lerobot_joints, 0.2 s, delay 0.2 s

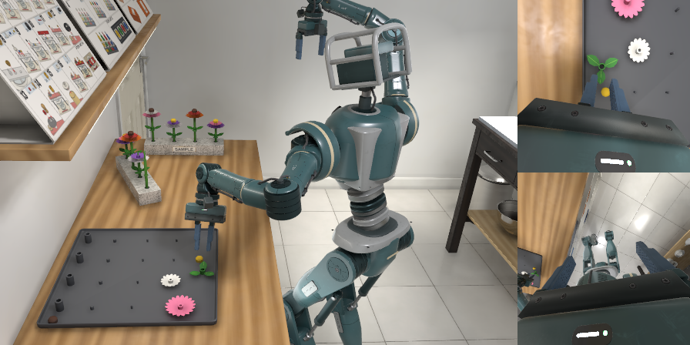R joints 160 15 -131 67 -26 108 -143, 395 -132 485, 0 0 -100, 0 -100 0, 110. L joints 86 127 -97 130 -113 99 136, 117 560 75, -29 33 -90, 74 67 0, 23. Torso joints 388. Base. Camera -841 1236 899, 66 -61 -45, -66 -75 4
{"right_j1.pos": 159.8, "right_j2.pos": 14.9, "right_j3.pos": -130.9, "right_j4.pos": 67.3, "right_j5.pos": -26.1, "right_j6.pos": 108.0, "right_j7.pos": -142.7, "right_grip.pos": 100, "left_j1.pos": 86.3, "left_j2.pos": 126.6, "left_j3.pos": -97.1, "left_j4.pos": 129.9, "left_j5.pos": -113.1, "left_j6.pos": 99.5, "left_j7.pos": 135.8, "left_grip.pos": 21, "t1.pos": 387.6, "forward.pos": 0.0, "left.pos": 0.0, "turn_left.pos": 0.0}

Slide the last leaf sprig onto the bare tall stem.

{"right_j1.pos": 159.8, "right_j2.pos": 14.8, "right_j3.pos": -130.9, "right_j4.pos": 66.9, "right_j5.pos": -26.1, "right_j6.pos": 108.3, "right_j7.pos": -142.8, "right_grip.pos": 100, "left_j1.pos": 83.8, "left_j2.pos": 127.5, "left_j3.pos": -95.2, "left_j4.pos": 130.0, "left_j5.pos": -111.5, "left_j6.pos": 98.4, "left_j7.pos": 136.2, "left_grip.pos": 21, "t1.pos": 386.1, "forward.pos": 0.1, "left.pos": 0.0, "turn_left.pos": 0.0}
